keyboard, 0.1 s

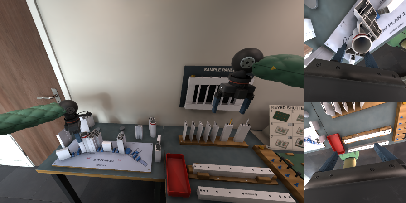R 339 262 421, 0 100 0, 100 0 -7, 110. L -447 509 507, 0 100 -1, 48 -1 -88, 53. Base. Camera 636, 0 46 89, 100 0 0

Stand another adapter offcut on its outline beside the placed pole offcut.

L> f1 x9
